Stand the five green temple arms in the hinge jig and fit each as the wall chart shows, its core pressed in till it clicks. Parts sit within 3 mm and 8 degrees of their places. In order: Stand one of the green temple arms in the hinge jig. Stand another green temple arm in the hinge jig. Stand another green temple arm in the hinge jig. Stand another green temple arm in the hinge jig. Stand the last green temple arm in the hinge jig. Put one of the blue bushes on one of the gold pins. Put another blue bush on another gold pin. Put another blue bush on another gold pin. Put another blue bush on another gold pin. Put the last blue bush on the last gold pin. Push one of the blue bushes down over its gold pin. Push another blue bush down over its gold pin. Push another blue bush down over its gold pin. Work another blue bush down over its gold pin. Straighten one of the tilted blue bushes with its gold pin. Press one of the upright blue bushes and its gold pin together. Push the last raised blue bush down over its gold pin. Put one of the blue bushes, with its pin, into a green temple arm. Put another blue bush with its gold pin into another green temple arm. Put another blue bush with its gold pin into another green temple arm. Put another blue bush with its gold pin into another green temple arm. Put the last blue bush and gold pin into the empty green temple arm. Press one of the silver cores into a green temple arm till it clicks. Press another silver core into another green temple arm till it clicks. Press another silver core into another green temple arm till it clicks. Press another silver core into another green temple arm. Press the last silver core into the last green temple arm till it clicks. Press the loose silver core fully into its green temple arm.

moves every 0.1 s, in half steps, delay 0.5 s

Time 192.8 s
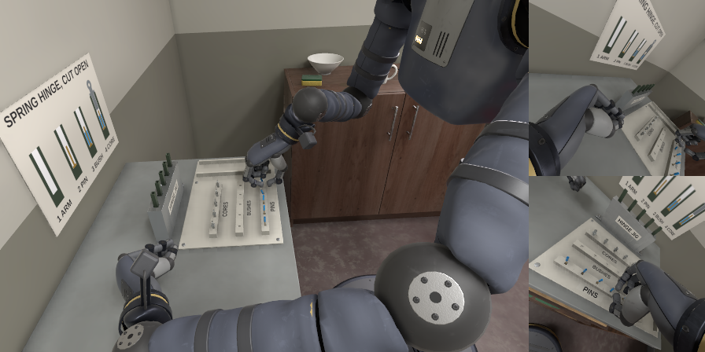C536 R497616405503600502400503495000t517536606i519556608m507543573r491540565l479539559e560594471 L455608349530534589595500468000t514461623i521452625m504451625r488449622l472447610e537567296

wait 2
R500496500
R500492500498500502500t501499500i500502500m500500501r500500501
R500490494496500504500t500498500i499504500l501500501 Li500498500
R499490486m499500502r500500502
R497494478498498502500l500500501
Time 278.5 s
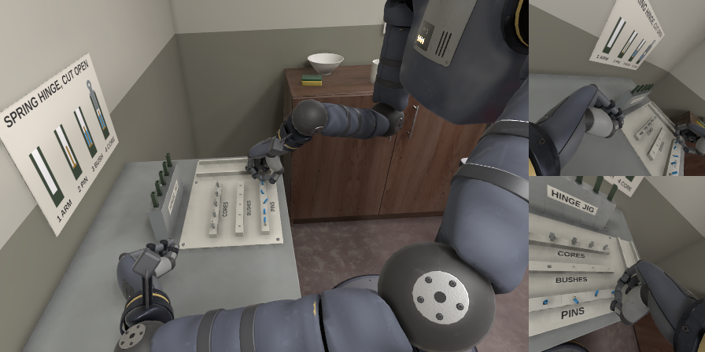C536 R495621414497600498415498553000t517540602i520552603m507545563r490543556l478542551e577599452 L455608349530534589595500468000t514461623i522452625m504451625r488449622l472447610e537567296

R504544500
hold
hold
hold
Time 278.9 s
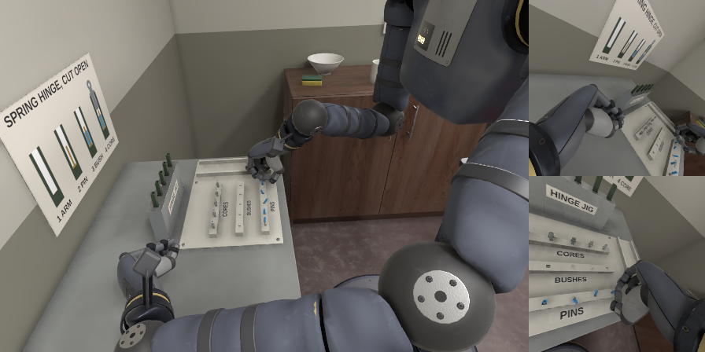C536 R495621415497600498415498553000t517540602i520552603m507545563r490543556l478542551e577599452 L456607349530534589595500468000t514461623i522452625m504451625r488449622l472447610e537567296

hold
hold
hold
hold
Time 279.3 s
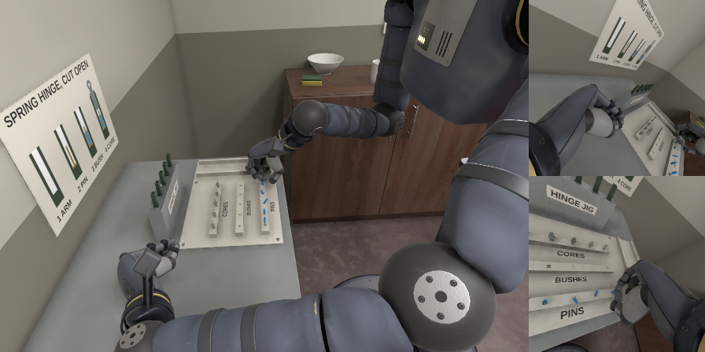C536 R495622414497600498415498553000t517540602i520552603m507545563r490543556l478542551e577599452 L456608349530534589595500468000t514461623i522452625m504451625r488449622l472447610e537567296

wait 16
R504544504
hold
hold
hold
hold
R506544502
hold
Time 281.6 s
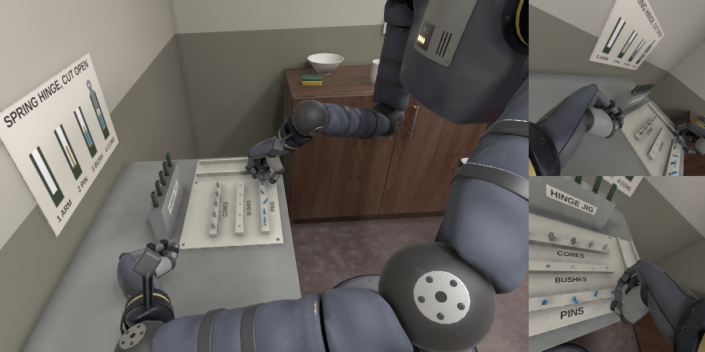C536 R495622415496600498415498553000t517539602i520552603m507545563r490543556l478542551e577599452 L456607349530534589595500468000t514461623i522452625m504451625r488449622l472447610e537567296

hold
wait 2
R504544502
hold
hold
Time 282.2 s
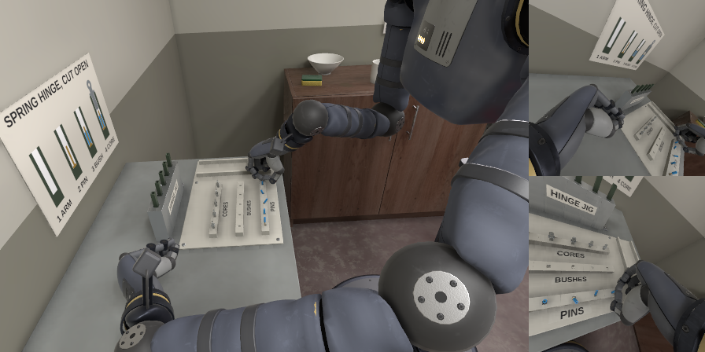C536 R495622415496600498415498553000t517540602i520552603m507545563r490543556l478542551e577599452 L455608349530534589595500468000t514461623i522452625m504451625r488449622l472447610e537567296

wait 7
Li500498500
hold
hold
hold
hold
R504536502t501507501i500493501
R502526502t501506502i500494502
R502518502
R502510500t501505501i500495501
R500506500
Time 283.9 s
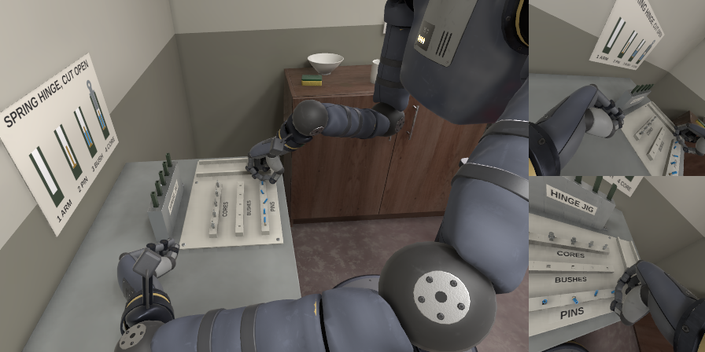C536 R495622414496600498415498553000t517540602i520552603m507545563r490543556l478542551e577599452 L456607349530534589595500468000t514461623i521452625m504451625r488449622l472447610e537567296

R500502500t501503500i501497500
R500498500t500501499i500499499
R500496500t500496500i499506500m500500502r500499502l500499501
R500494500t500495500i498508500m500499507r500498504l501497503
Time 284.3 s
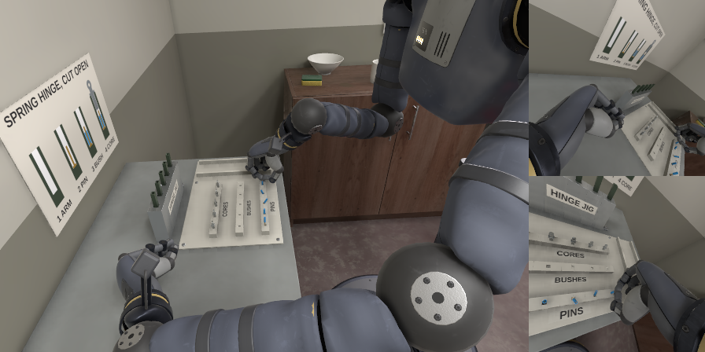C536 R495621415499600499415499553000t517540605i519551606m507545563r490543556l478542551e576599451 L455608349530534589595500468000t514461623i521452625m504451625r488449622l472447610e537567296

R500496498i499508501m500499504r500499503l500499503
R500500496t500497501m500499506r500499506l501499505
R500504496i500502501m500500505l501499504e494500502
R500506496m500500505r500499505l501499504
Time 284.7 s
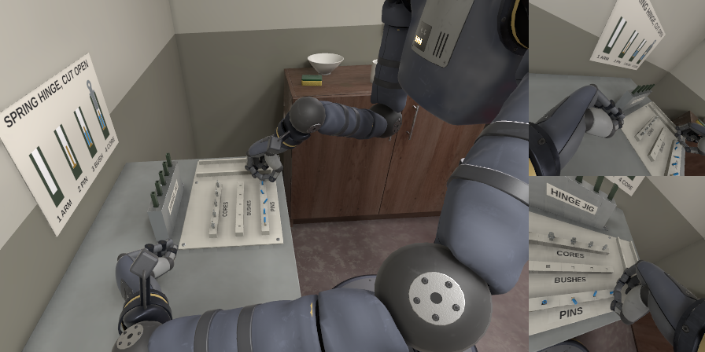C536 R495620415500600500415500553000t517538605i519554606m507545564r490542557l478541552e576599451 L455608349530534589595500468000t514461623i521452625m504451625r488449622l472447610e537567296

R502506498r500500502 Li501497500
R502506498r500500502
Rr500500501l500500501
R500502500t501500500
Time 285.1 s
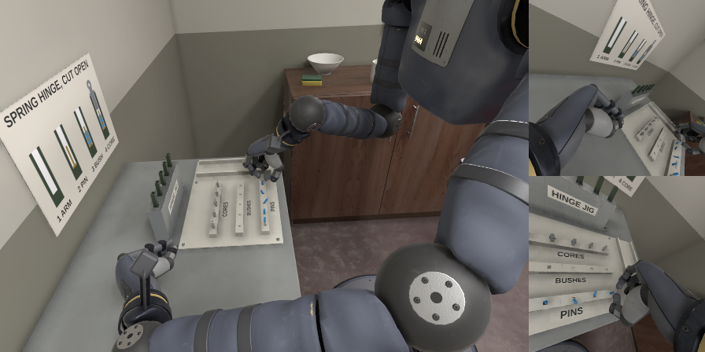C536 R495620414500600500415500553003t517534606i518560607m507544572r490540564l479539558e575599450 L455608349530534589595500468000t514461623i521452625m504451625r488449622l472447610e537567296

hold
hold
hold
hold
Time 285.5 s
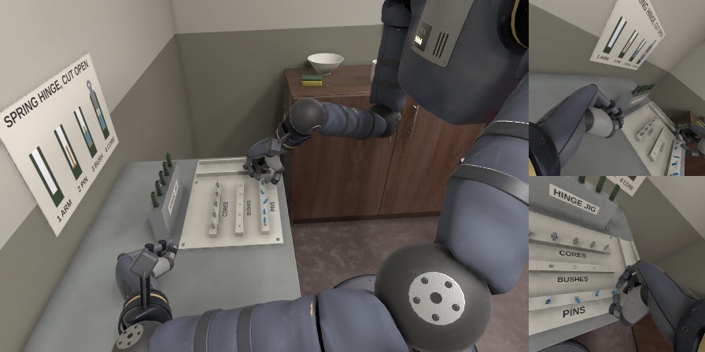C536 R496621414500600500415500553003t518534606i518561608m507544574r490540566l479539560e575599450 L455608349530534589595500468000t514461623i522452625m504451625r488449622l472447610e537567296

R500502500
R498502500 Li500498500
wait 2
Rt500504500i500496500
Ri500495500
Ri501495500
Rt500502500i501495500
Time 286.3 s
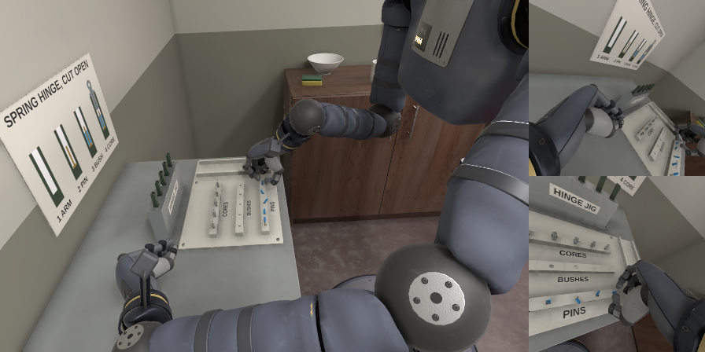C536 R495621414500600500415500553003t518534606i518561608m507544574r490540566l479539560e575599450 L455608349530534589595500468000t514461623i522452625m504451625r488449622l472447610e537567296

Ri501495500
Rt500502500i500496500
Rt500499499i500499499
Rt500501498i500498498m500500498r500500498l500500498
Rt500502498m500500497r500500497l501500497
